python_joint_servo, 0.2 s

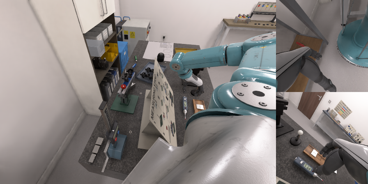R joints 82 95 -108 97 71 -96 159, 199 -629 979, -1 -3 -100, -88 -47 2, 46, tips 15 17 125, 21 78 126, 4 77 125. L joints -26 29 -32 63 -1 -17 43, 9 325 582, -47 0 -88, -88 0 47, 96, tips 15 12 123, 21 -106 124, 4 -106 125. Torso joints 416. Base. Head -48 45. Camera 90 -61 1476, 47 -53 -71, -74 -67 0
right.servo_j([1.429, 1.651, -1.882, 1.693, 1.233, -1.670, 2.770])
right.gripper.move(0.046)
right.move_thumb(0.015, 0.017, 0.125)
right.move_index(0.021, 0.078, 0.126)
right.move_middle(0.004, 0.077, 0.125)
left.servo_j([-0.457, 0.513, -0.559, 1.107, -0.015, -0.291, 0.752])
left.gripper.move(0.096)
left.move_thumb(0.015, 0.012, 0.123)
left.move_index(0.021, -0.106, 0.124)
left.move_middle(0.004, -0.106, 0.125)
torso.move(0.416)
base.move(0.000, 0.000, 0.000)
head.move(-0.839, 0.785)

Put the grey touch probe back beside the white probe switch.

finish()
